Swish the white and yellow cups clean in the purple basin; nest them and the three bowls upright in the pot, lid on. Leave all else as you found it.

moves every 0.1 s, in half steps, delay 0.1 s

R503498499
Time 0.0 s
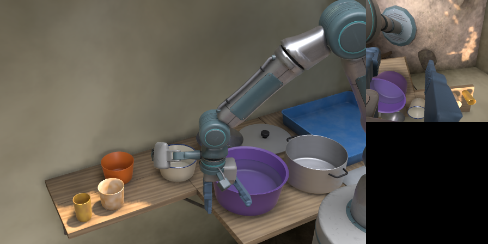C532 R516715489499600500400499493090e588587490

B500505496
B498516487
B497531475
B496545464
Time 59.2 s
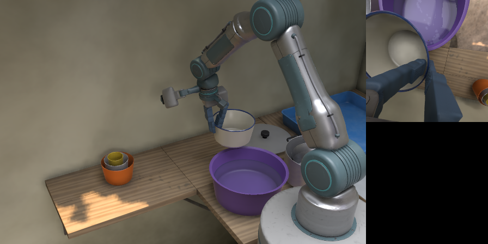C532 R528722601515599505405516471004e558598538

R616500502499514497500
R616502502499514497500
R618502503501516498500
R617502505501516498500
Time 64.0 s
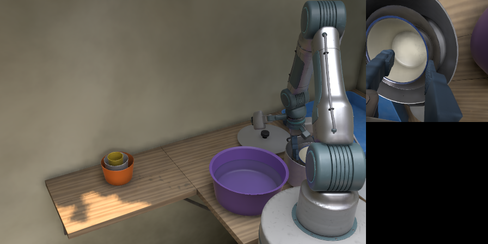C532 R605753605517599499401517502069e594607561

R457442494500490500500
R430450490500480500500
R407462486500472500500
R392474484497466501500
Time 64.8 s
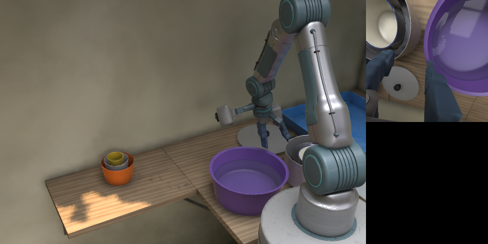C532 R570739601517598505408518466069e577597547

R401496485498460503500
R404496487500460504500
R405498485501460503500
R408498484499462502500
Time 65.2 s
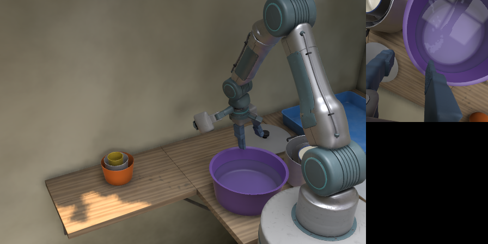C532 R549738598514599509422516440069e567597543

R408498484499462502500
R408496487498460503500
R408498487498460503500
R409498485499460502500
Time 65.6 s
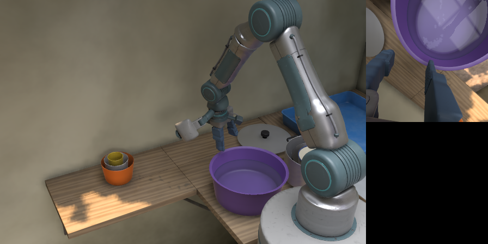C532 R529738595511599511442516420069e558599540

R409498485499460502500
R409496485499462502500
R409496485498462503500
R408496484500460504500
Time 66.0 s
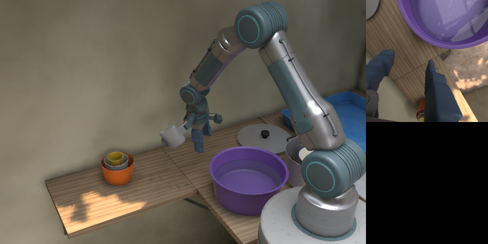C532 R509738592507599513467515407069e549602538

R408498484501460503500
R406498483499460502500
R403498484499462502500
R399498484499462502500
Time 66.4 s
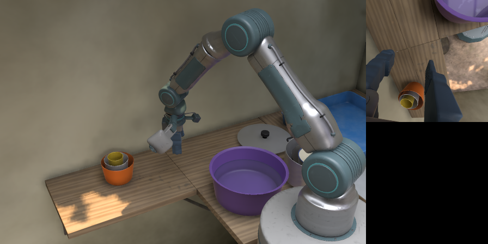C532 R489738589502599514496514401069e540607536

R397498483499460502500
R394500483498460503500
R390502483500462504500
R393504482501464503500
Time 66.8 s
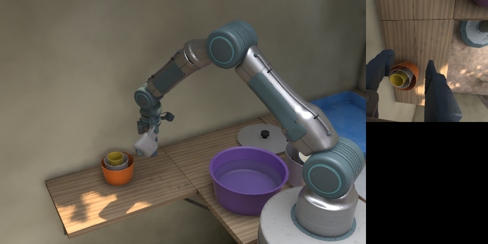C532 R467738586498599513524513404069e531614534

R402506483501468503500
R420512487499474502500
R442516492499482502500
R465514496501490503500
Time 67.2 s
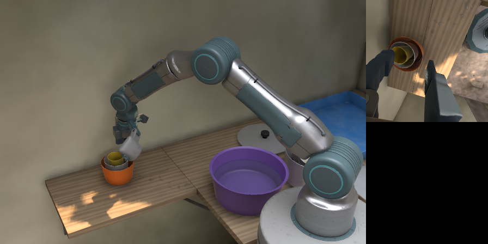C532 R447741583495599512544513411069e521625533

R486504497501496503500
hold
hold
hold
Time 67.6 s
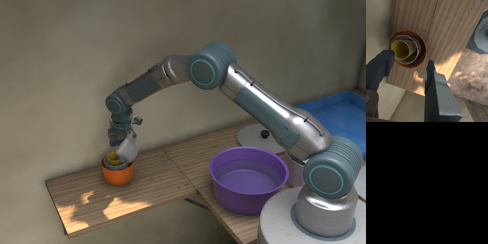C532 R444742583494599512547514413069e518629534

R501516503
R500536504
R497552505
R497552505
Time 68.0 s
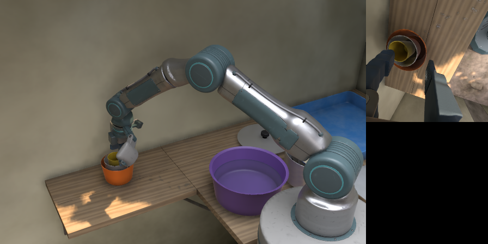C532 R444748584494599512547513413069e517631535

R499550506
R500544504
R498538503
R499530502
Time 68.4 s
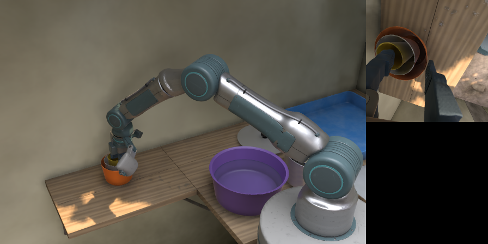C532 R443759585494599512547513413069e514639537

R500524500
R500514500
R501506498
R503500499
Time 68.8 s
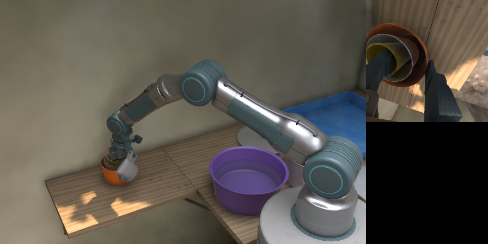C532 R442764586494599512547513413069e513644538

hold
hold
R500496500502498501460
R499496502502498501460
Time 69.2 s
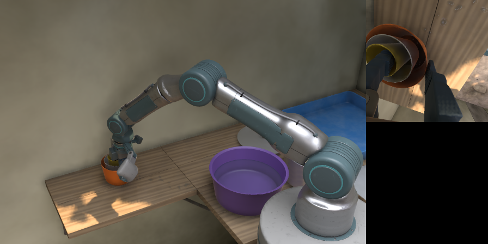C532 R442764586493599512547514413069e513644538

R500496500500500500460
R501496498500502500460
R501496498500500500471
hold
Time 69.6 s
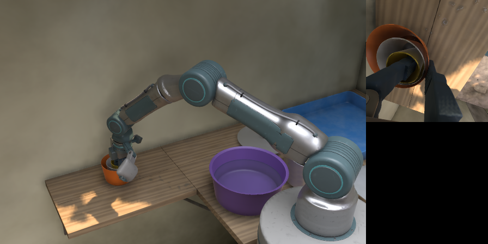C532 R442764586493599512547514413015e513644538

hold
hold
hold
R504492498
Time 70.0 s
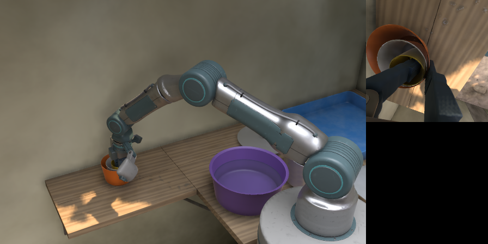C532 R442764587493599512548514413012e513644538

R504474498
R505448499500504500500
R514420499500512500500
R528404500500522500500
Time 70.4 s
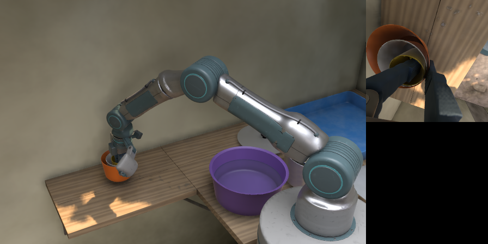C532 R443757587493599512546514412012e514641538

R549402503500528500500
R568412506500530500500
R585426509501532498500
R596440509501532498500
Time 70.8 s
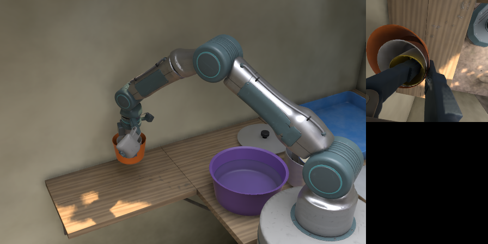C532 R454738588495599513527514405012e522624535

R603456508501534498500
R607466510498536499500
R609474511498538499500
R610480512501538498500
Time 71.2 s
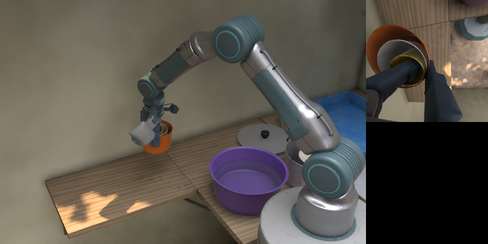C532 R475730590499599514502514401012e535610534

R610486510501538498500
R606490508501538498500
R605494509501538498500
R605496509499538497500
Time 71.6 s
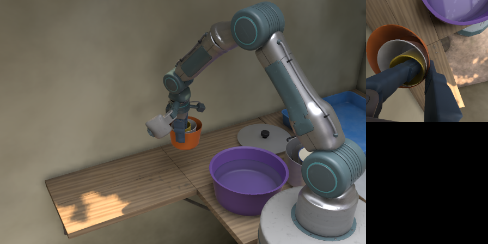C532 R498728593503599514474514404012e546602534

R605496509499538497500
R603496508501538498500
R602496507501536498500
R602496510501536498500
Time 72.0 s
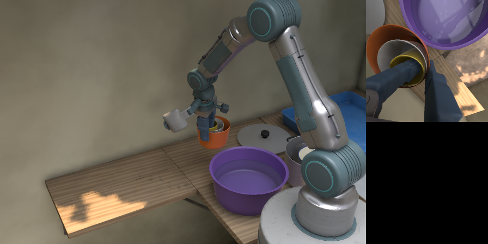C532 R519728595507599512449513415012e556597535

R602496510501538498500
R603496508500538500500
R603496508500538500500
R605496509501538498500
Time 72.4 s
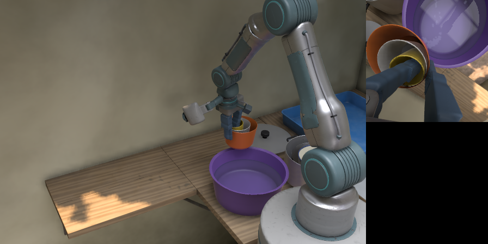C532 R541728598509599509427513432012e566593536

R607496510501538498500
R608496509501536498500
R610496510501536498500
R610498510499536497500
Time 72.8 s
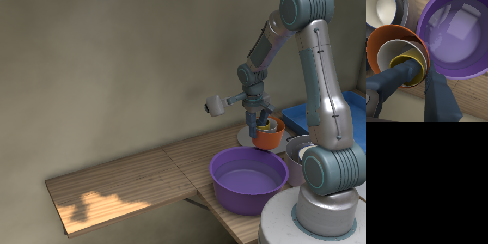C532 R564728600511599506412513455012e576591537

R611498511499536497500
R611500511501534498500
R611502511501534498500
R610502510501532498500
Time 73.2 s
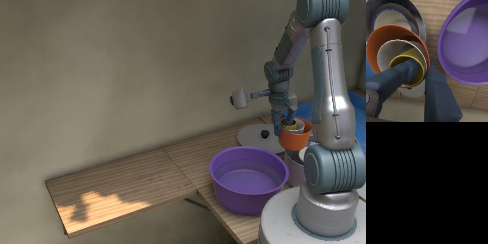C532 R587728603512599503403512479012e586591540

R601506509499528497500
R587508508499522497500
R565514507502516497500
R545516505502512497500
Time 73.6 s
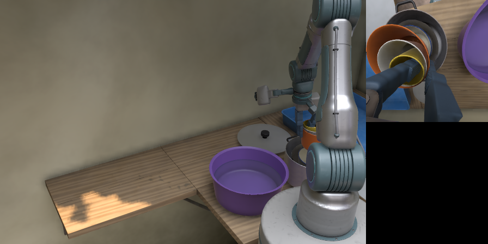C532 R607730605513599500401513498012e596593543

R522510501501506498500
hold
hold
hold
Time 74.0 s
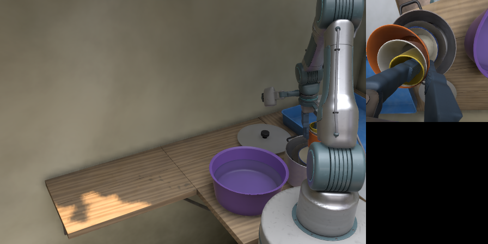C532 R611732606513599500401513502012e599594545

hold
hold
R498498499
hold
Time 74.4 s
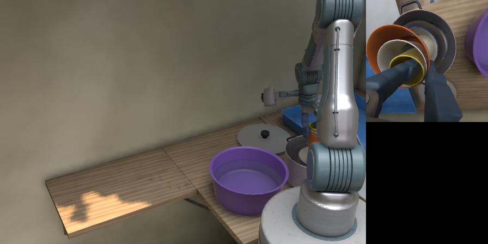C532 R611732606513599500401513502012e599594545

hold
hold
hold
hold
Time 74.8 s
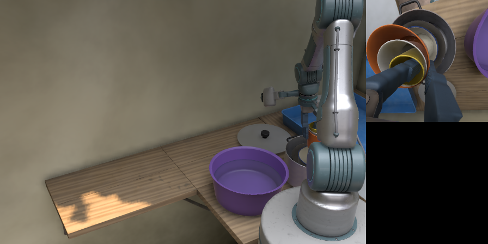C532 R611732606513599500401513502012e598595545

R502518497498500499500
R503540495
R503558495498500499500
R503562495498502499500
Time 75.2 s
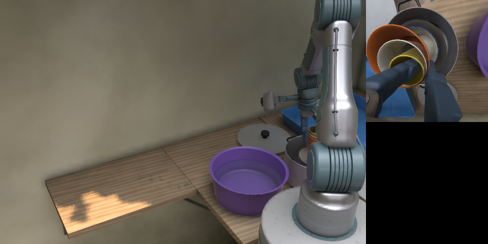C532 R611738606514599499401514502012e599597549

R500560496
R500556496
R500550496
R502544497
